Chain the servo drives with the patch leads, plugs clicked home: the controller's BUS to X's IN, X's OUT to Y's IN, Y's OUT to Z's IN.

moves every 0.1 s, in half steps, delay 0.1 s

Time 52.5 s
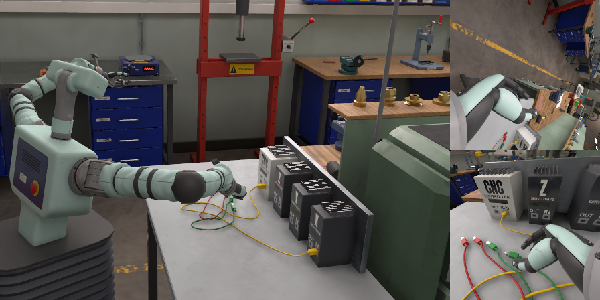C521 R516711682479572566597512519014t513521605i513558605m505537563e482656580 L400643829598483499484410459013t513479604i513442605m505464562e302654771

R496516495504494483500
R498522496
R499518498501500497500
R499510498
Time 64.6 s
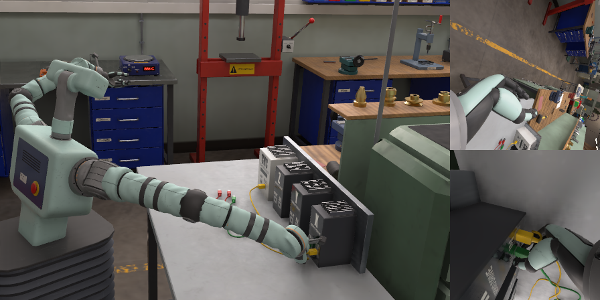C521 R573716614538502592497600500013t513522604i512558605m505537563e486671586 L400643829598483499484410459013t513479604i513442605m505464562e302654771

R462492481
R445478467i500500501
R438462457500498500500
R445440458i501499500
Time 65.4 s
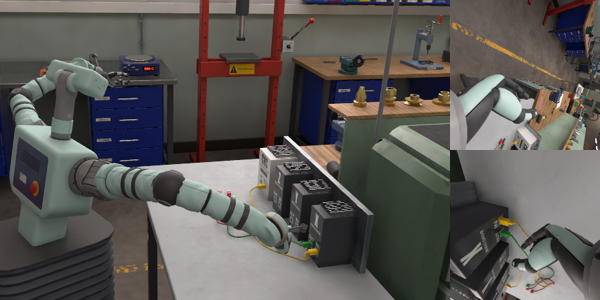C521 R557698602538502592497600499014t513521604i513558605m505537563e470649567 L400643829598483499484410459013t513479604i513442605m505464562e302654771

hold
hold
hold
R492496512502496510500
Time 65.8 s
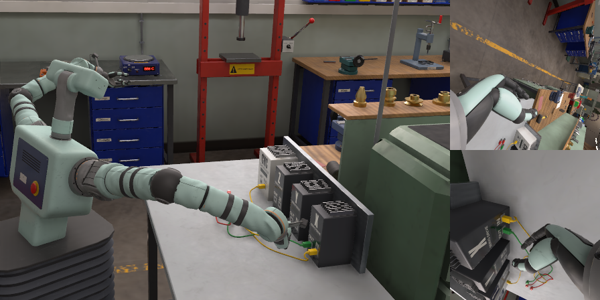C521 R557696602538502593497600500014t513521604i513558605m505537563e470648567 L400643829598483499484410459013t513479604i513442605m505464562e302654771

R485494526502492521500
R480496545504488535500
R475498563505484548500
R469500576506484556500
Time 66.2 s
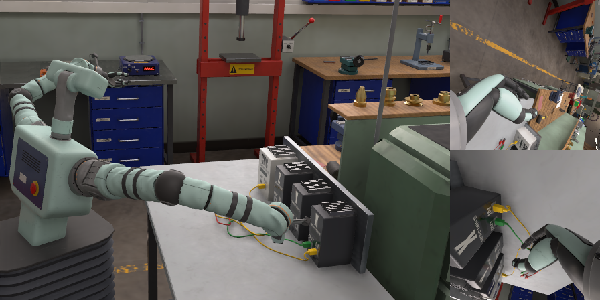C521 R553697612528507596471596501014t513521604i513558605m505537563e474652570 L400643829598483499484410459013t513479604i513442605m505464562e302654771

R464500585508488560500
R461500593510492559500
R458502596508496555500
R459504598505500552500e523512534 Le503504503
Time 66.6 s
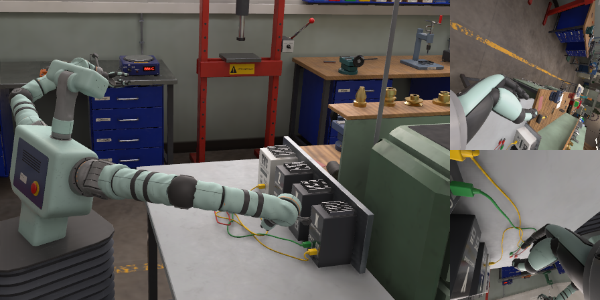C521 R545698632519511598432573504014t513521604i513558605m505537563e480657578 L400643829598483499484410459013t513479604i513442605m505464562e302654771

R459504598501504549500
R460506600497508545500
R459506598496510541500
R459506598492512538500
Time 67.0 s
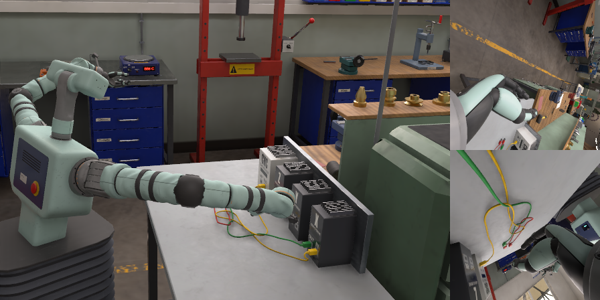C521 R536700654519519596411545508014t513521604i513558605m505537563e484659583 L400643829598483499484410459013t513479604i513442605m505464562e302654771

R462508599487512536500
R463508598480512535500
R463510598475512532500
R465514597469510530500e525500570
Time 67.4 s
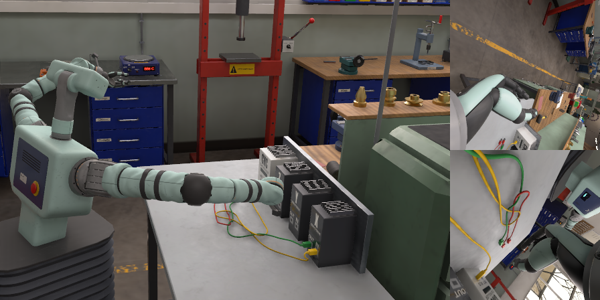C521 R528703677520538590403521512014t513521604i513558605m505537563e488660591 L400643829598483499484410459013t513479604i513442605m505464562e302654771

R467518597464508528500
R472520583461504525500
R477520568462500523500
R484516550468498516500
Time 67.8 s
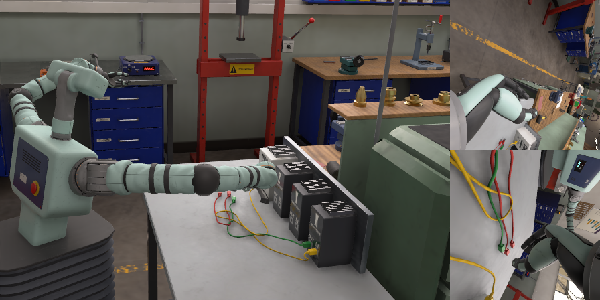C521 R522709695511565575401504511014t513521604i513558605m505537563e492660611 L400643829598483499484410459013t513479604i513442605m505464562e302654771

R489516535476498510500
R490520528487498505500
R489522524
R492516517
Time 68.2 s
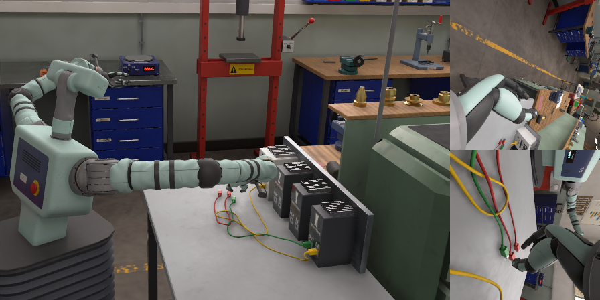C521 R520714703506574567400500509014t513521604i513558605m505537563e493663622 L400643829598483499484410459013t513479604i513442605m505464562e302654771

R496508506500500500500
R497502499
hold
R499498498
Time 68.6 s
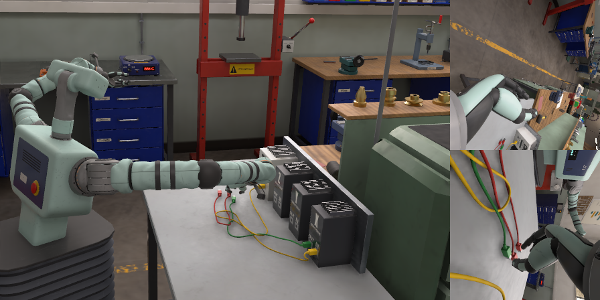C521 R520716704506574567400500509014t513521604i513558605m505537563e493663623 L400643829598483499484410459013t513479604i513442605m505464562e302654771

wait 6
R498496496
hold
hold
R493516503500496500500
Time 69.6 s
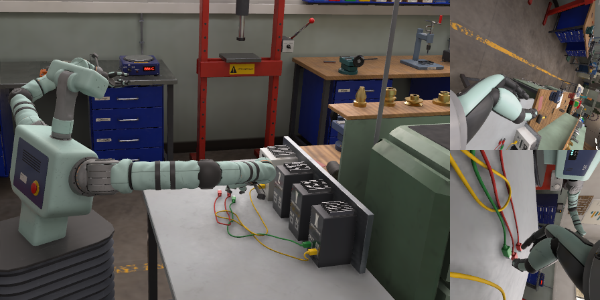C521 R520716704506574567400500509014t513521604i513558605m505537563e493664623 L400643829598483499484410459013t513479604i513442605m505464562e302654771

R487536510500490500500
R492538512
R498530510500498500500
R498518505
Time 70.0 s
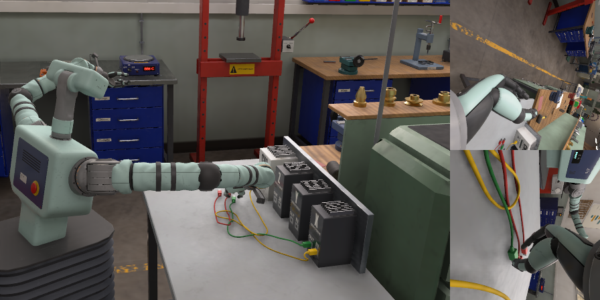C521 R518723706503574567400500505014t513521604i513558605m505537563e493669628 L400643829598483499484410459013t513479604i513442605m505464562e302654771

R498508501
R497502499
hold
hold
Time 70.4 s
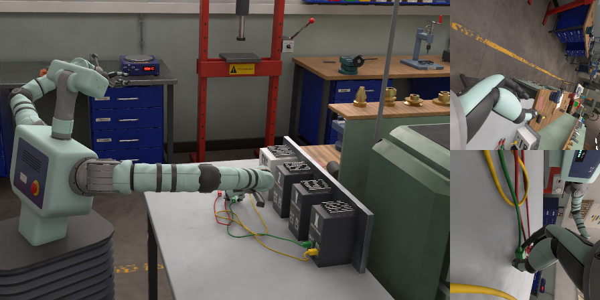C521 R518726707503574567400500504014t513521604i513558605m505537563e492670629 L400643829598483499484410459013t513479604i513442605m505464562e302654771

Rt500502500i500498500
Rt500505500i500496500
hold
Rt500504500i500496500
Rt500504500i500496500
Rt500504500i500496500
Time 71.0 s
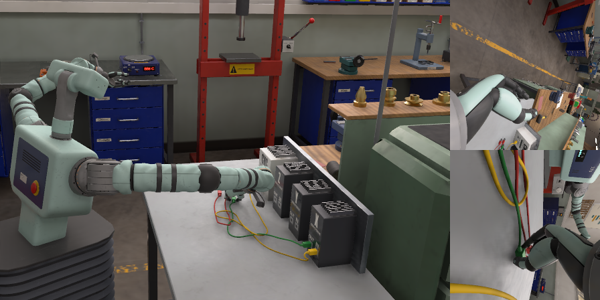C521 R518726707503574567400500505007t513526604i513554605m505537563e492670629 L400643829598483499484410459013t513479604i513442605m505464562e302654771

Rt500504500i500495500
Rt500500499i500498500
Rt501508497i501491497m500500499
Rt502517494i503483493m500500497
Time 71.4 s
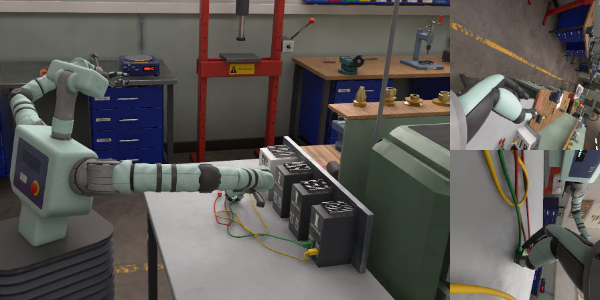C521 R518726707503574567400500505004t513527604i513551606m505537563e492670629 L400643829598483499484410459013t513479604i513442605m505464562e302654771

Rt503524490i504478489
Ri504479490m500500497
Rm500500497
hold
